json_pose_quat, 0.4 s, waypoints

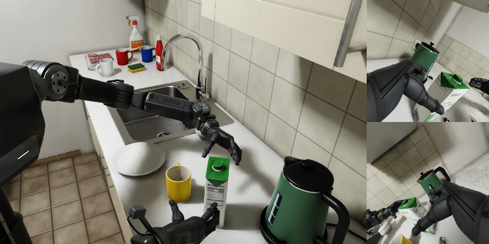R 498 135 205, -22 94 -24, 97 23 0, 81, tips 13 -9 104, 17 87 105, 3 88 106, -10 88 102, -23 87 86. L 502 378 163, 11 -95 -29, -99 -10 -3, 81, tips 13 9 104, 18 -88 105, 3 -88 106, -10 -88 102, -24 -87 87. Camera 640 -293 706, -30 79 -53, 94 35 -1
{"right": {"position": [0.498, 0.135, 0.205], "rotation": [0.482, -0.490, -0.618, -0.383], "gripper": 0.081, "thumb": [0.013, -0.009, 0.104], "index": [0.017, 0.087, 0.105], "middle": [0.003, 0.088, 0.106], "ring": [-0.010, 0.088, 0.102], "little": [-0.023, 0.087, 0.086]}, "left": {"position": [0.502, 0.378, 0.163], "rotation": [0.390, 0.589, -0.544, 0.453], "gripper": 0.081, "thumb": [0.013, 0.009, 0.104], "index": [0.018, -0.088, 0.105], "middle": [0.003, -0.088, 0.106], "ring": [-0.010, -0.088, 0.102], "little": [-0.024, -0.087, 0.087]}}

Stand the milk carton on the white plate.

{"right": {"index": [0.017, 0.088, 0.105]}, "left": {"position": [0.508, 0.376, 0.157], "rotation": [0.409, 0.590, -0.520, 0.463], "thumb": [0.012, 0.009, 0.104], "middle": [0.003, -0.087, 0.106]}}
